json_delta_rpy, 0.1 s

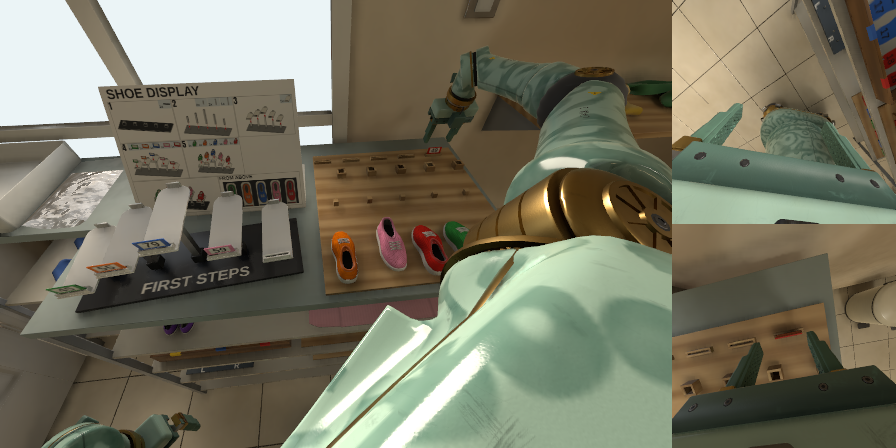R 360 -791 896, 20 -17 -97, -68 -73 -1, 62. L 377 166 660, 0 0 -100, 0 -100 0, 110. Base. Head -50 49. Camera 146 -60 1299, 42 -50 -76, -76 -65 0

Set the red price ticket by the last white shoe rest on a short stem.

{"right": {"position": {"x": -0.3, "y": -0.8, "z": -2.2}}}
